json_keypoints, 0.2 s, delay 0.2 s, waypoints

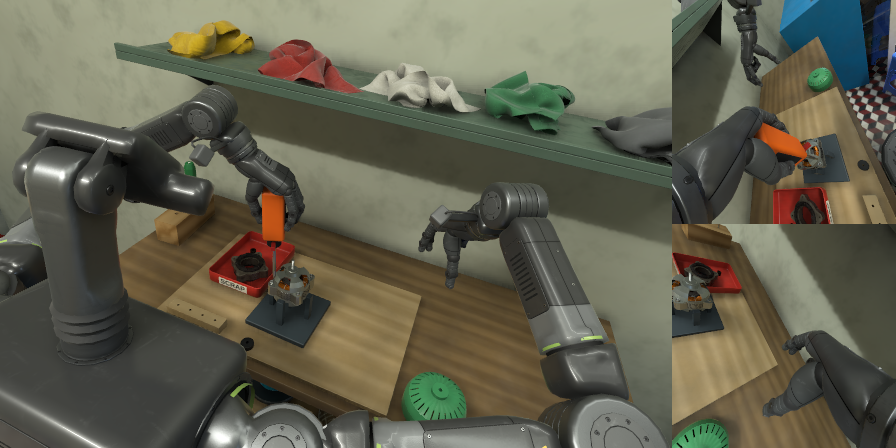R 499 -322 255, 0 0 -100, 82 57 0, 91, tips 15 -6 124, 23 100 126, 6 100 125, -10 41 66, -22 39 60. L 411 -9 295, 5 0 -100, -29 96 -2, 37, tips 10 -23 124, 21 -75 125, 5 -73 126, -13 -72 122, -28 -72 109. Base. Camera -127 -300 711, 79 24 -56, 36 -93 11
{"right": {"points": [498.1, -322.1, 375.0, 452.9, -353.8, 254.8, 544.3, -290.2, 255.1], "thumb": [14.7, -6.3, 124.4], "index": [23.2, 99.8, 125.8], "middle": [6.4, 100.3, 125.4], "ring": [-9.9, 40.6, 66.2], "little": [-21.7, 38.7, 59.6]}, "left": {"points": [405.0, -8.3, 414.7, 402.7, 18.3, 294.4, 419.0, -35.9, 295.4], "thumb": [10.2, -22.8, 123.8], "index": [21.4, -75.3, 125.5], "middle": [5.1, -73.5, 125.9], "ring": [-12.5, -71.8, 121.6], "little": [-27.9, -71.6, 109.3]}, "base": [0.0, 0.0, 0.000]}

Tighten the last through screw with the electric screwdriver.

{"right": {"points": [497.6, -323.0, 374.5, 452.5, -354.3, 254.1, 543.6, -290.4, 254.8], "thumb": [14.6, -6.3, 124.4], "index": [23.0, 99.1, 125.8], "middle": [6.3, 100.5, 125.4], "ring": [-9.9, 40.8, 65.7], "little": [-21.5, 38.7, 59.6]}, "left": {"points": [405.7, -2.3, 405.8, 406.2, 17.0, 285.6, 416.8, -22.8, 286.3], "thumb": [13.8, -62.8, 107.8], "index": [20.5, -55.4, 120.5], "middle": [4.2, -59.6, 121.1], "ring": [-11.5, -66.8, 120.6], "little": [-27.9, -71.5, 109.3]}, "base": [0.7, -0.1, -0.001]}
